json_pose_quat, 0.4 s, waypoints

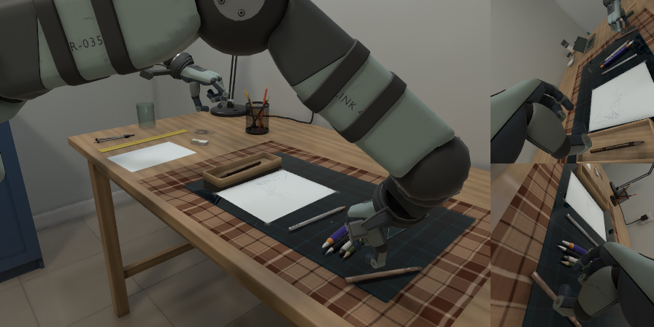R 520 -411 36, 8 -3 -100, 43 90 0, 10, tips 14 23 91, 14 56 92, 5 36 62, -8 34 55. L 569 36 171, 15 -26 -95, -48 82 -30, 12, tips 14 -22 90, 14 -57 92, 5 -36 63, -9 -34 56. Camera 80 -659 376, 60 71 -37, 77 -64 -1
{"right": {"position": [0.520, -0.411, 0.036], "rotation": [0.042, 0.222, 0.974, -0.008], "gripper": 0.010, "thumb": [0.014, 0.023, 0.091], "index": [0.014, 0.056, 0.092], "middle": [0.005, 0.036, 0.062], "ring": [-0.008, 0.034, 0.055]}, "left": {"position": [0.569, 0.036, 0.171], "rotation": [0.039, -0.257, 0.954, -0.147], "gripper": 0.012, "thumb": [0.014, -0.022, 0.090], "index": [0.014, -0.057, 0.092], "middle": [0.005, -0.036, 0.063], "ring": [-0.009, -0.034, 0.056]}}

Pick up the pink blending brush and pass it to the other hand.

{"right": {"position": [0.518, -0.423, 0.018], "rotation": [0.042, 0.230, 0.972, -0.008], "middle": [0.005, 0.036, 0.063], "ring": [-0.008, 0.033, 0.055]}, "left": {"position": [0.571, 0.035, 0.170], "rotation": [0.039, -0.240, 0.958, -0.152], "index": [0.014, -0.057, 0.091]}}
